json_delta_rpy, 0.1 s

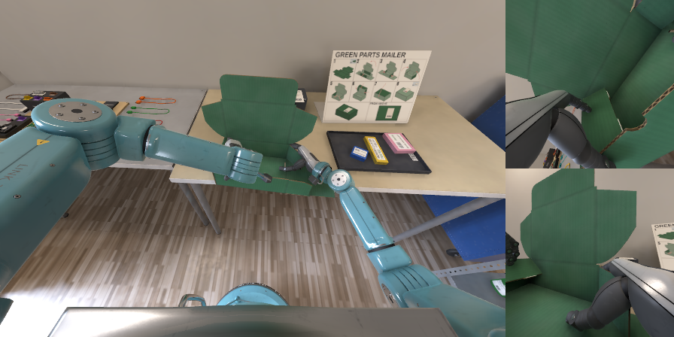R 591 -119 825, 30 74 -60, 91 -3 41, 64, tips 24 11 125, 19 89 125, 4 89 125. L 531 89 877, 19 42 -89, -97 -3 -22, 96, tips 16 10 123, 22 -99 126, 13 -111 124. Base. Head 0 52. Camera 156 0 1319, 62 0 -79, 0 -100 0

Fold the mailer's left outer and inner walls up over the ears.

{"right": {"grip": 0.69}, "left": {"position": {"x": -0.3, "y": -0.4, "z": -0.1}, "grip": 0.97, "middle": {"middle_x": -6.7, "middle_y": 1.4, "middle_z": 2.2}}}
